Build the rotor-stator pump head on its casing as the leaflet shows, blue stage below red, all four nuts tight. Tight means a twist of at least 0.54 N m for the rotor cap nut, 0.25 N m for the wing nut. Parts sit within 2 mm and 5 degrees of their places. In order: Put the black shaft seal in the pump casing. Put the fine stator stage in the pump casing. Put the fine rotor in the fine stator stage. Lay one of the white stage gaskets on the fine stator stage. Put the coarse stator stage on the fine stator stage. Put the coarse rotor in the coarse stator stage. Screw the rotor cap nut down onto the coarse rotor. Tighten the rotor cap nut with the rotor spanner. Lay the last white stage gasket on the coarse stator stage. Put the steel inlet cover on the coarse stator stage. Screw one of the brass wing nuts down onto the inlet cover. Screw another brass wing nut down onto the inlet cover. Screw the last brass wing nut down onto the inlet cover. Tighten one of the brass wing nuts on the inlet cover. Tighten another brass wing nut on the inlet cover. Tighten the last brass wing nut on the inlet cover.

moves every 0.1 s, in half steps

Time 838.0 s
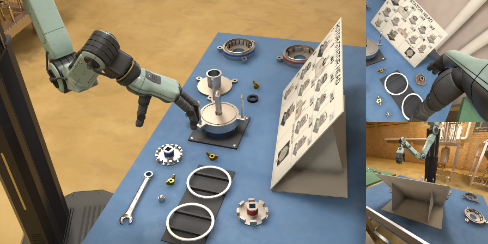C538 R468701509500600500600500502115t519487648i527625649m505626650r484626645e398692561

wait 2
Ri501500500m501500500r500488501
Ri502500500m502500500r500451492
Ri503500500m502500500r502430465
Rm502500500r503439438
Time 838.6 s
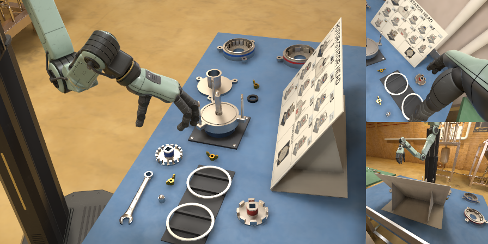C538 R468701509500600500600500502115t519487648i529625649m507626650r483577636e398692561

Rr504471444
hold
hold
hold
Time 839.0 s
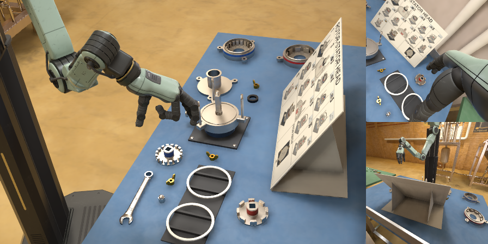C538 R468701509500600500600500502115t519487647i530625649m508626650r487548581e398692561

B502500503
B506500510
B512500520
R505502503 B518500530
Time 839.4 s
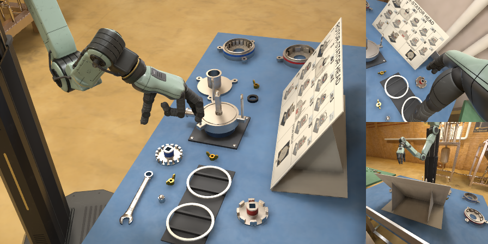C538 R473701512500600500600500505115t519487647i530625649m508626650r487548580e402692563

B524501539
B528501547
B532502552
B535502558
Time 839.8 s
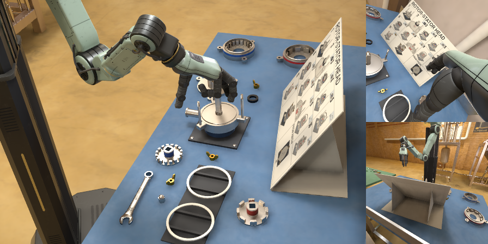C538 R497701532500600500598500519115t519487647i530625649m508626650r487548580e419693571

R501498503 B537502560
B538502561
B538502562
B537502561
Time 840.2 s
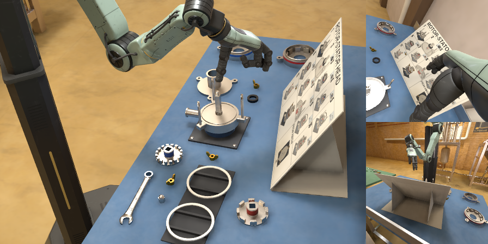C538 R525701563500600500593500537115t519487647i530625649m508626650r487548580e440692586

B535502558
B533502553
B529502546
R498500499 B524501538
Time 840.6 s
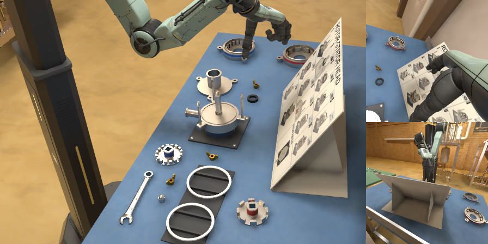C538 R543701594500600500585500552115t519487647i530625649m508626650r487548580e456692603

B518501529
B512501521
B507501511
R498498496
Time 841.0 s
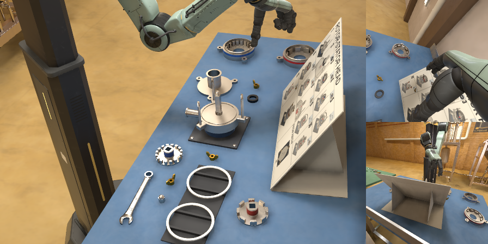C538 R549701607500600500582500558115t519487647i530625649m508626650r487548580e461692610

hold
R499500497
hold
hold
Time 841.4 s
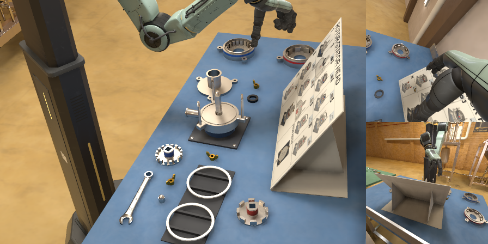C538 R549701606500600500582500558115t519487647i530625649m508626650r487548580e461692610

R496506507500510500500t500502501i500496501m500498500 B500500500
R491512511500520500500t500505501i500492501m500495500
R485518517500528500500t500508501i500490501m500492500
R484522519500534500500t500510501i500490500m500490500
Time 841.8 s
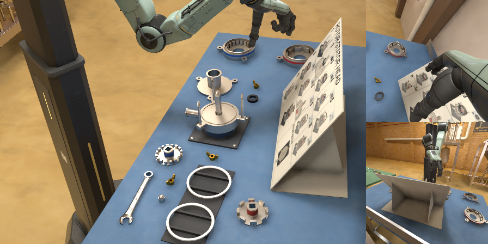C538 R547703609500600500589500546109t519491648i530617650m508621650r487548580e456695613

R482524519500536500500t500510501i500490500m500489500
R483524520498536499500t500507500i500490499m500489500
R483524520498538499500t500505499i500490500m500489500
R483524520500538500500t500503498i500490500m500489500
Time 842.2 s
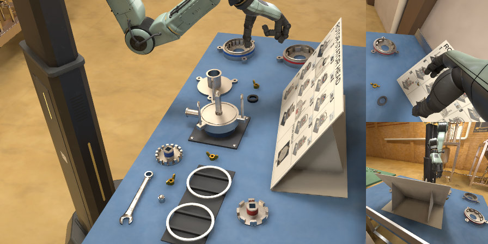C538 R544709613500600500598500518084t520502649i530604650m508607650r487548580e446700620

R483524520500536500500t500506499i500495500m500489500
R483526520500536500500t500508500i500496500m500494500
R484526519500536500500t500510500i500495500m500495500
R484526519500536500500t500511500m500496500
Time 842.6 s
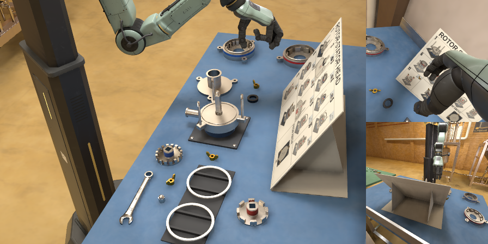C538 R540714617500600500599500490068t520510649i530597650m508597650r487548580e437702625

R484526519498536499500t500504500i500498500r500500499
R484526519498536499500t501515499i500492499m500490498r500500497
R484526519500536500500t500501500i501499500m500499500r500501500
R484528519500538500500t500503500i500499500m500499500
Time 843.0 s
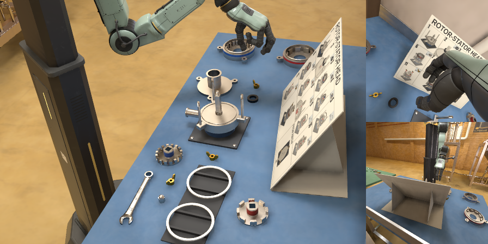C538 R536720621500600500592500462048t520523648i530590650m508589649r487548578e430703628

R487528518500538500500t499496500i500504500m500505501r500500501
R488528516499536502500i500502500
R486528515499536502500m500502500
R486530515500536500500
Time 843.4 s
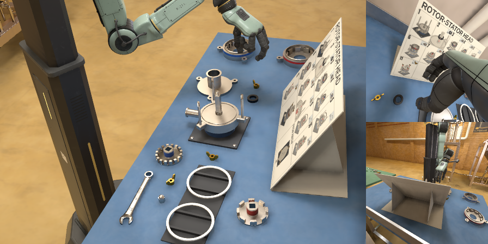C538 R533727625500600500577500437056t519519648i531594650m508594650r487548579e429704629

R490530513500536500500
R491528511502534501500
R496524507502526501500
R498518503499518502500
